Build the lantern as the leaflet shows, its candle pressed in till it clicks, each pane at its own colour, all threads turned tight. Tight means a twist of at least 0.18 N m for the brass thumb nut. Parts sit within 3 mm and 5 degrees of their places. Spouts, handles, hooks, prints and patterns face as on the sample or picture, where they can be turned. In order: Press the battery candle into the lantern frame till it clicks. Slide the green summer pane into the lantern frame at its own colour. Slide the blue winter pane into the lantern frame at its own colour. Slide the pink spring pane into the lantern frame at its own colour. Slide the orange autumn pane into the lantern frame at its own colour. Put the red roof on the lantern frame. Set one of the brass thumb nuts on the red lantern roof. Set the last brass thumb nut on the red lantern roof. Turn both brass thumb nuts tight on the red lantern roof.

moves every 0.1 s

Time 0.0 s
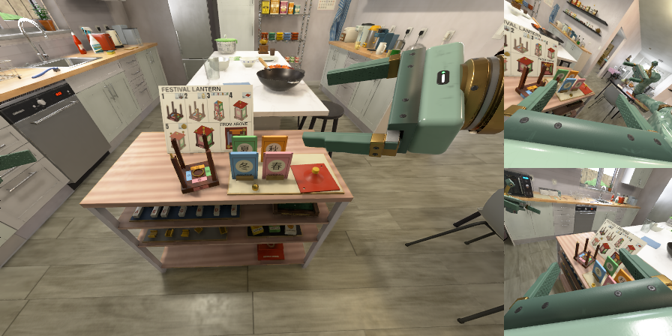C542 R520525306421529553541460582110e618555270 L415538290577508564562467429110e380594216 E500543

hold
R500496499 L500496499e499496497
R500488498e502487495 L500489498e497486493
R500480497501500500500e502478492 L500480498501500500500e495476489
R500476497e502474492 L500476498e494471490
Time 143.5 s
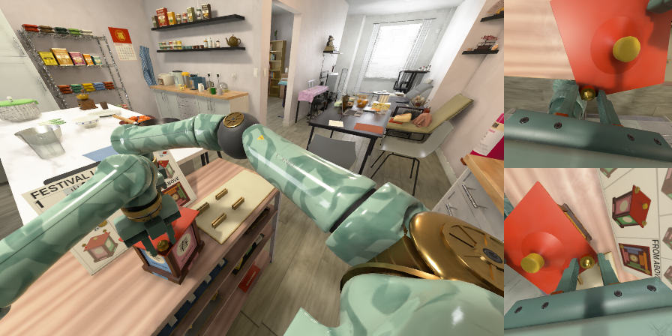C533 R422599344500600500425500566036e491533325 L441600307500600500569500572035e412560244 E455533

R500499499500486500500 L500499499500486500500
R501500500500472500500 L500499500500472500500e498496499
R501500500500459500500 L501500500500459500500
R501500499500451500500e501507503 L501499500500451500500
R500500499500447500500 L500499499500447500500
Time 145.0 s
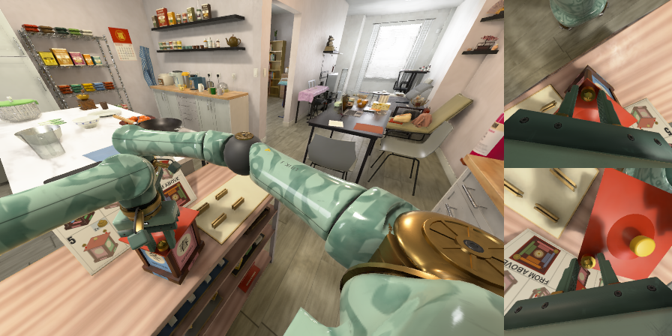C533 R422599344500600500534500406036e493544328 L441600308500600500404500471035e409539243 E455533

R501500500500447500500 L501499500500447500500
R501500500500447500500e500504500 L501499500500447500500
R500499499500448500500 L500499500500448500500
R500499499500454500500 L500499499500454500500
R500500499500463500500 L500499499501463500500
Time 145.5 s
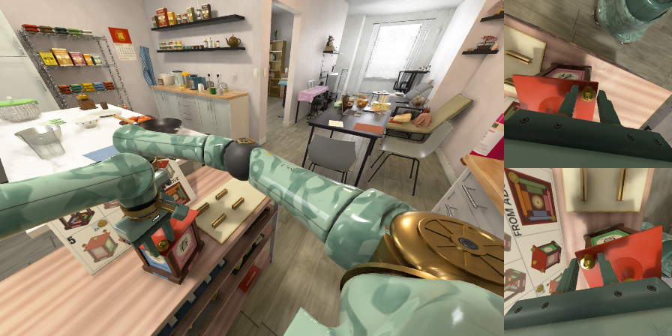C533 R422599344500600500595500468036e492547328 L441600307500600500464500407035e411531244 E455533

R500500500500479500500 L501499500501479500500
hold
hold
R501499499500500500485 L500500499500500500485
hold
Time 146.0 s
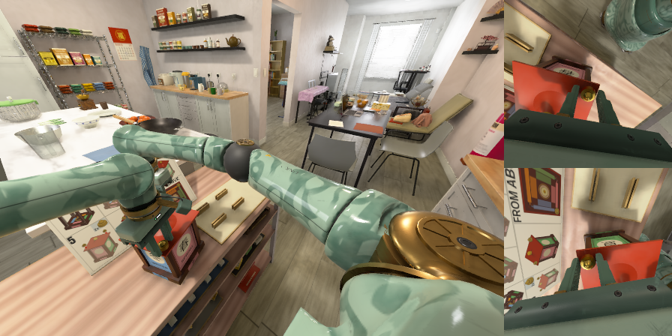C533 R422599344500600500598500480024e492548327 L441600307500600500476500403025e412529243 E455533

hold
hold
R500499499500503500500 L501499500500503500500
R500499500500515500496 L501499499500515500495
R500499500501528500500 L501499499500528500500
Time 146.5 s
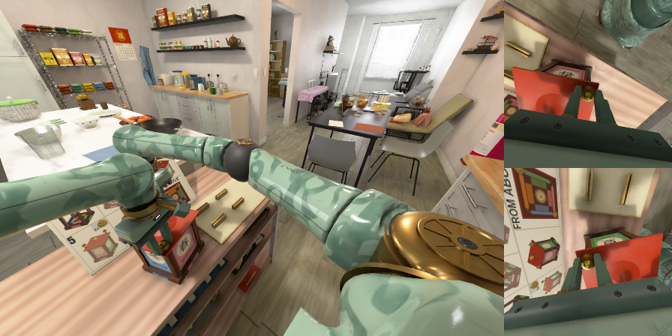C533 R422599344500600500594500466024e492548327 L441600307500600500462500407024e411530243 E455533

R500499500501541500500 L501500499500541500500
R500499500501549500500 L501500499499550500500
R500499500501553500500e501491500 L501500499499554500500
R500499500501554500500 L501500499499554500500
R500499500501554500500 L501500499500554500500
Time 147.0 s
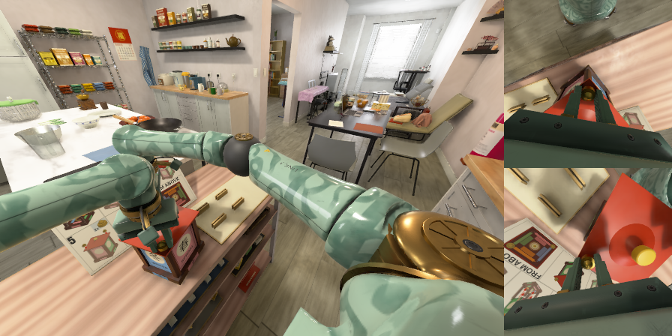C533 R422600344500600500531499405024e492545328 L441600308500600500404500473024e409538243 E455533

R500499500501554500500 L501500499500554500500
R500499500501554500500 L501500499500554500500
R500499500501554500500e500488499 L501500499500554500500
R500499500501554500500 L501500499499554500500
R500499500501554500500 L501500499500554500500e502519502
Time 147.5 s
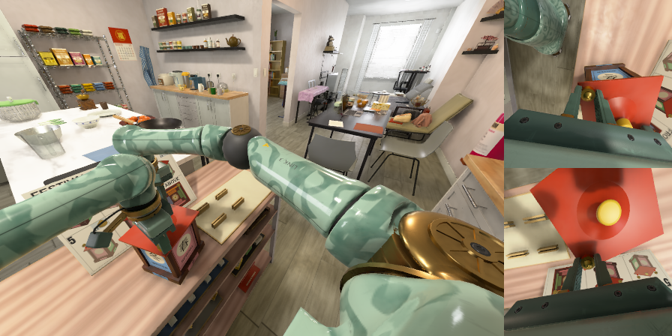C533 R422600343500600499438500422024e492540328 L441600308500600500425500566024e408546243 E455533

R500499501501554500500 L501500499500554500500
R499498501501554500500 L501500499500554500500
R499498501501554500500 L502500499500554500500
R500498501501554500500 L502501498500554500500
R500498501501554500500 L502501498500554500500
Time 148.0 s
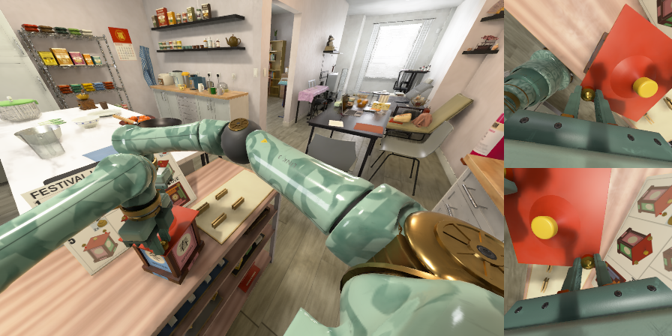C533 R422600343500600500400500499024e492536327 L441600308500600500503500600024e410554243 E455533

R500498501500553500500e497489496 L502501498499553500500e506518500
R500498501500546500500 L502501498499546500500
R500498501501537500500 L502501498499537499500
R500498501501522500500 L502501498499522499500
hold
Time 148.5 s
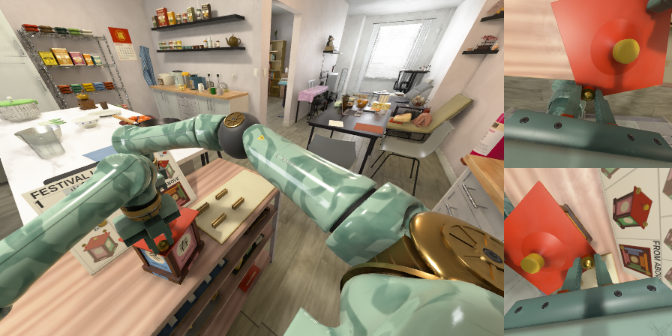C533 R422600343500600500425500566024e491533326 L441600308500600500569500573024e412561244 E455533

hold
hold
R500498501501500500512 L502501498500500500510
hold
hold
L500499499
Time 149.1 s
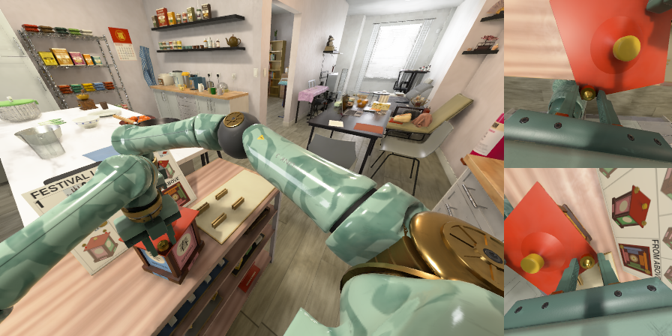C533 R422599344500600500425500567036e491532326 L441600308500600500570500572034e412561244 E455533

R501499499500492500500 L500499499500493500500
R501499499500478500500 L500499499500479500500
R501500499500465500500 L500499500500465500500
R500500499500454500500 L500499500500454500500
R500500500500448499500 L500499500500448500500
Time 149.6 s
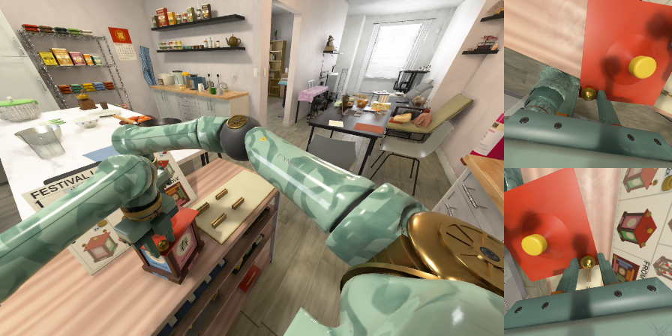C533 R422599343500600500403500525036e492535327 L441600307500600500530500595034e410557243 E455533

R500500500500447499500e500506501 L500500499500446500500e498488500
R501500499500447500500 L500500499500447500500
R501499499500447500500 L500499500500447500500
R501500500500447500500 L501499500500447499500
R500500500500446500500 L501499500500446499500
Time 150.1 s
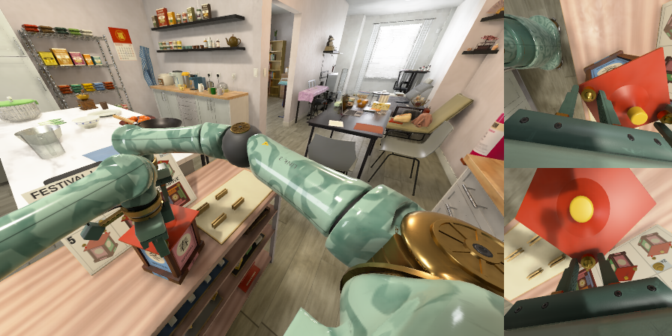C533 R422599344500600500425500434036e492539327 L441600308500600500437500578034e409549243 E455533

R500500500500446500500 L500499499500447500500
R501500499500447500500 L500499500500447500500
R501500499500447500500e501505501 L501499500500447500500
R500499499500447500500 L500499500500447500500
R500499499500447500500 L500499499500447500500
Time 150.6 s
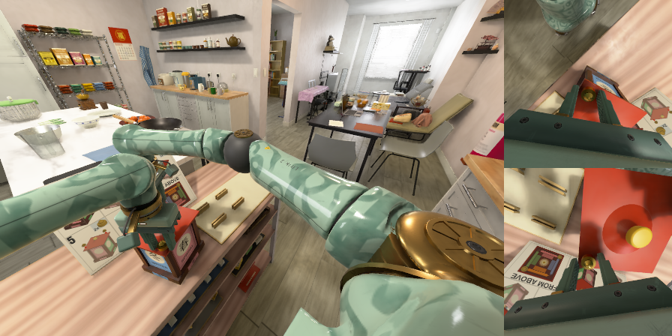C533 R422599344500600500504500400036e493543328 L441600307500600500400500500034e409540243 E455533

R500500499500447500500 L500499499501446500500
R501500500501447500500 L501499500501447500500
R501499500500446500500 L501499500500447499500
R500499499500450500500 L501499500500451499500
R500500499500458500500e500503499 L500499499500458500500
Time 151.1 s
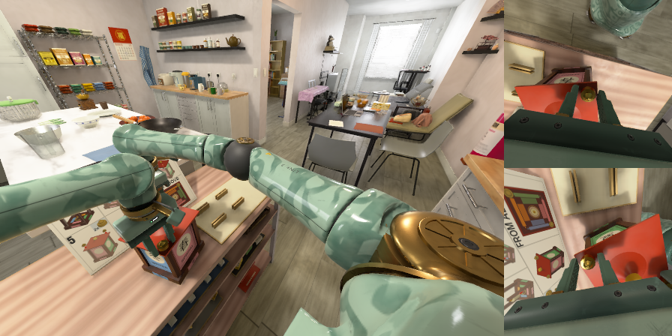C533 R422599344500600500589500455036e492547328 L441600307500600500451500413034e411532243 E455533

R500500499500471500500 L500499499500471500500
R500499500500487500500 L501499500500487500500
L500499500500497500500
hold
R501499499500500501485 L500499499500500500486
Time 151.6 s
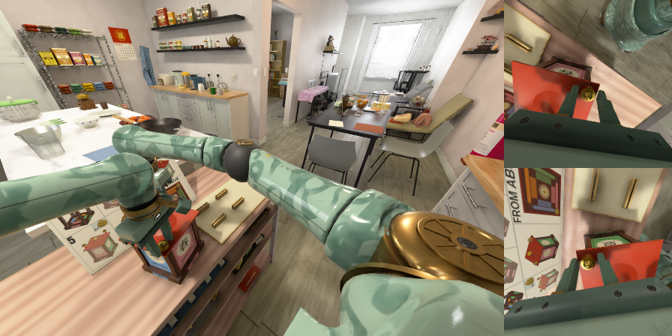C533 R422599344501600500598499480036e492548327 L441600307500600500476500403034e412529243 E455533

R501499499
hold
hold
R500499500500508500500 L501500499500508500494
R500499500500521500495 L501500499500522500500
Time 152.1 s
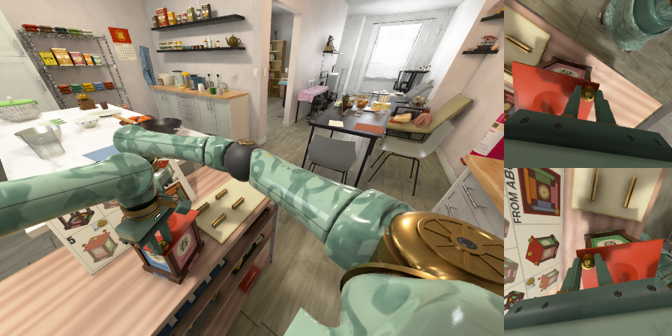C533 R422599344500600500597500476025e493548328 L441600307500600500472500404025e411530243 E455533

R500499500500535500500 L501500499500536500500
R500499500500546500500 L501500499500546500500
R500499500500552500500 L501500499500551500500
R500499500500554500500 L501500499500554500500
R500499500500554500500e499489500 L501500499500554500500
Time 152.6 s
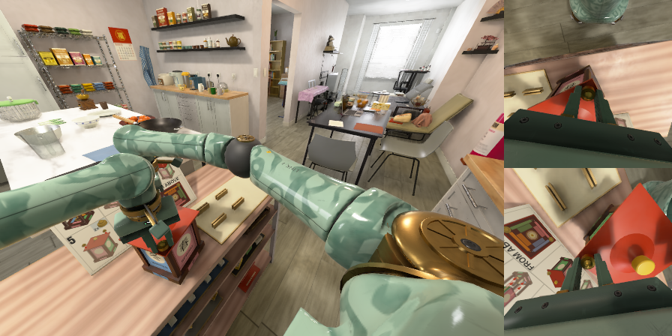C533 R422599344500600500549500413025e493546328 L441600308500600500411500455025e409537243 E455533

R500499500500554500500 L501500499500554500500
R500499500500555500500 L501500498500554500500
R500499500500555500500 L501500498500554500500
R500499500500554500500 L501500498500555500500
R500499500500554500500 L501501498499555500500
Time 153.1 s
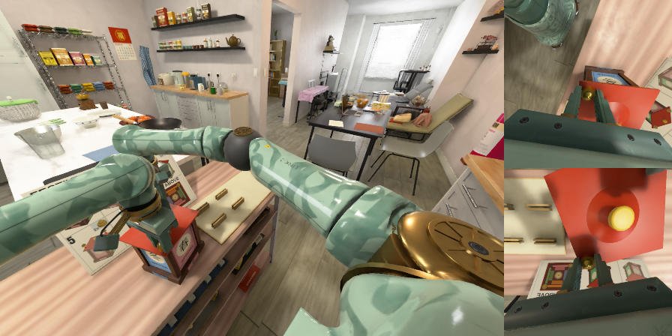C533 R422599343500600500464500407025e493541328 L441600308500600500408500540025e408546243 E455533

R500499500500554500500 L501501498500554501500
R499499500500554500500e497490497 L501501498500554500500
R499498500500555500500 L501501498500555500500
R499498500500555500500 L501501498500555500500e505519501
R499498500500554500500 L501501498499554500500
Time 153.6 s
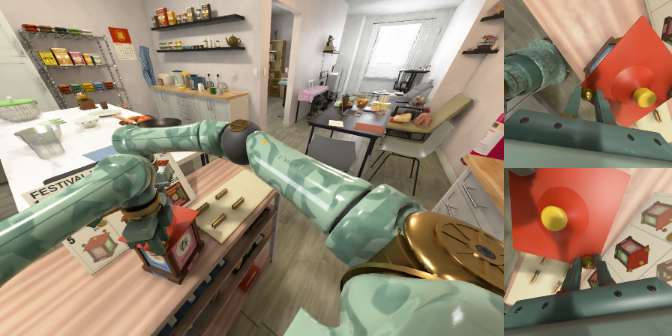C533 R422600343500600500402500479025e492536327 L441600308500600501484500599025e409554243 E455533

R499498500501554500500 L502501498499554500500
R500498500501550500500 L502501498500550500500
R500498500501543500500 L502501498500543500500
R500498500500530500500 L501501498499530500500
R500498500500514500500 L501501498499514500500
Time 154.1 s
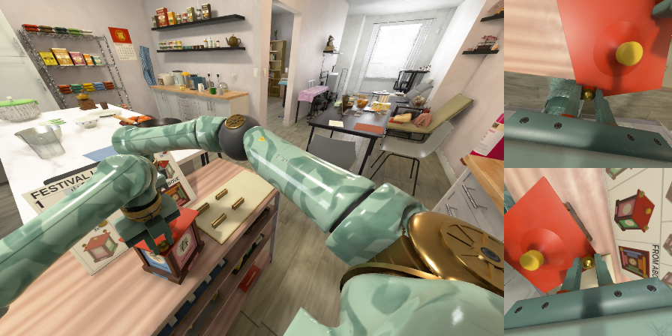C533 R422600343500600500421500561025e491534326 L441600308500600501564500577025e412560243 E455533

hold
L501501498499501500500
hold
hold
R500498500500501500510 L501501498499500500510
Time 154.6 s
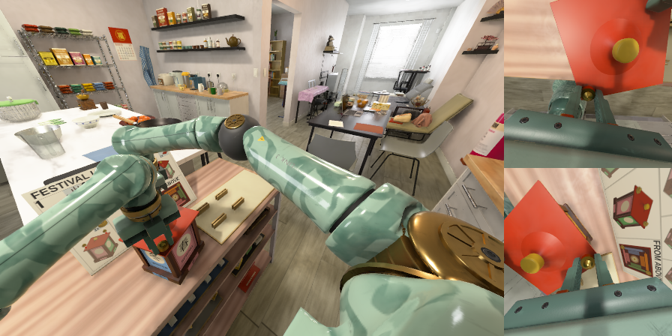C533 R422600343500600500425500566025e491534326 L441600308500600501570500572025e412561243 E455533

hold
hold
L501500499500500500500
R500500500500492500500e498499499 L501499500500493500500
R500500500500478500500 L500499500500479500500
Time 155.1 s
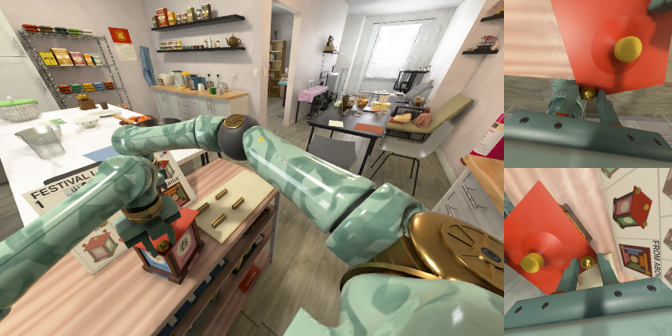C533 R422600344500600500424500566035e491534326 L441600307500600500569500573035e412560244 E455533

R500499500501465500500 L500499500500465500500e497493500
R501499500500455500500 L500499499500454500500
R501500499500449500500 L500499499500448500500
R501500499500447500500 L500499500500447500500
R501500499500446500500 L500499500500447500500
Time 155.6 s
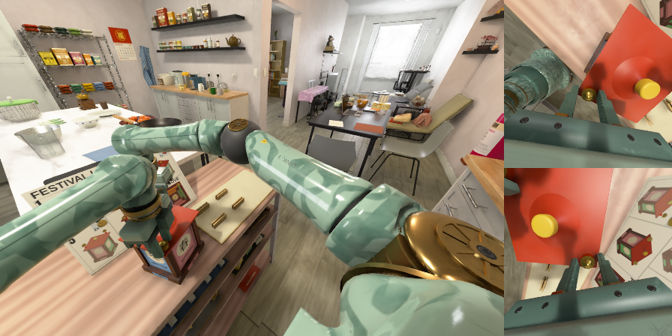C533 R422599343500600500401500487035e492537327 L441600307500600500491500600035e410554243 E455533

R500499500500446500500e501504500 L500499500500446500500
R501500500500447500500 L500499499500446500500
R500499499500447500500 L501499499500447500500e499488500
R501500499500446500500 L501500500500447500500
R500500500500447500500 L501500500500447500500
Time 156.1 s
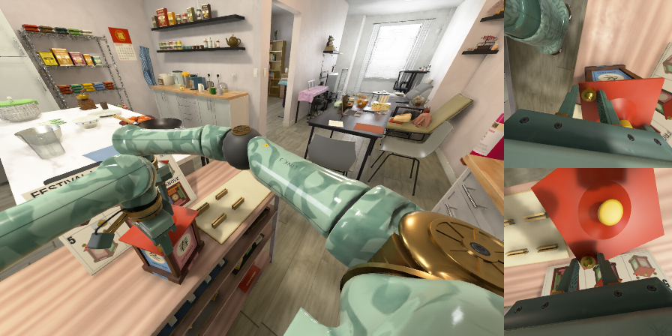C533 R422600344500600500457500410035e492541328 L441600308500600500412500548035e409546243 E455533

R500499500500447500500 L500499500500447500500
R501500499500446500500 L500499499501447500500
R501500499501447500500 L500499499501447500500
R501500499500447500500 L500499500500446499500
R500499499500447500500 L501499500500446499500
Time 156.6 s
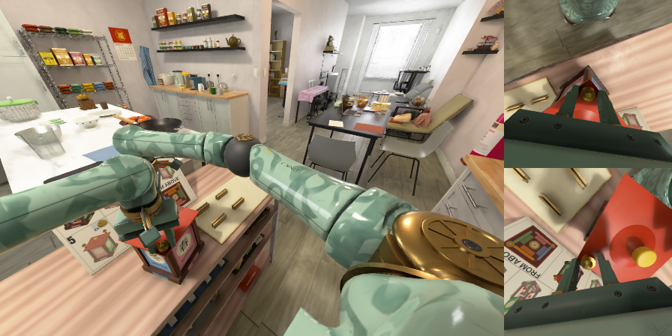C533 R422599344500600500551500414035e493546328 L441600307500600500412500453035e409537243 E455533

R500500500500447500500e500504499 L501499500500447500500
R500500500500451500500 L500499499500451500500
R501499499500458500500 L500499500501458500500
R500500499500470500500 L500499500501471500500
L500499500500487500500
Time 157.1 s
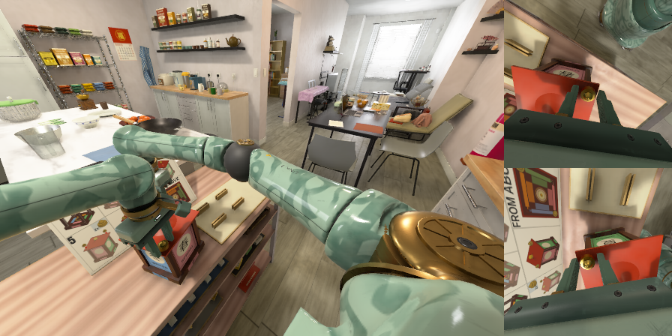C533 R422600344500600500597500477035e492548328 L441600308500600500473500404035e411530243 E455533

R500499499500497500500 L501499499
hold
R501499500500500501486 L501499499500501500486
hold
hold
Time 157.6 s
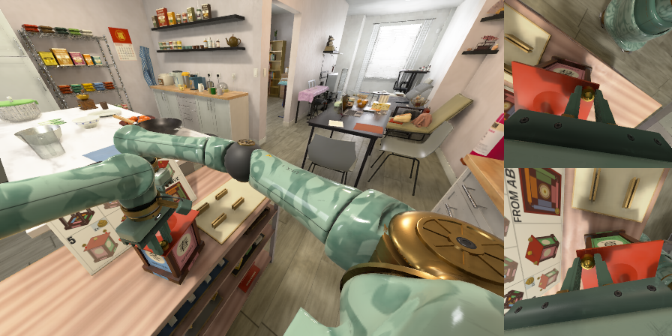C533 R422600344500600500598500480025e493548328 L441600307500600500475500403024e411530244 E455533

hold
R500500499500508500500 L500500500500507500496
R500500499500522500495 L500500500500521500500
R500500499500535500500 L500500499500535500500
R500500500500545500500 L500500499500546500500
